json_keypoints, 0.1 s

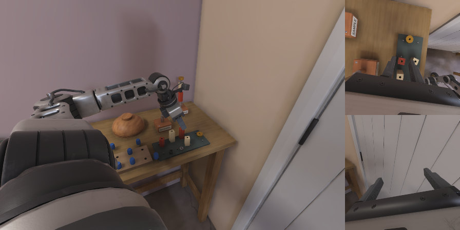R 338 -377 381, 92 35 -18, 39 -81 43, 110. L 411 467 88, 40 -12 -91, -28 -96 0, 35. Base. Head 55 33. Camera 91 73 465, 48 69 -55, 82 -57 0
{"right": {"points": [228.1, -418.7, 402.5, 312.9, -324.2, 352.7, 363.9, -430.0, 408.4]}, "left": {"points": [362.6, 481.2, 196.9, 403.0, 440.4, 88.0, 418.5, 493.5, 87.9]}, "base": [0.0, 0.0, 0.000], "head": [0.962, 0.583]}

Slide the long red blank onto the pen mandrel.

{"left": {"points": [362.6, 481.0, 195.9, 403.1, 440.3, 87.0, 418.5, 493.4, 86.9]}, "base": [-0.2, 0.0, 0.000]}
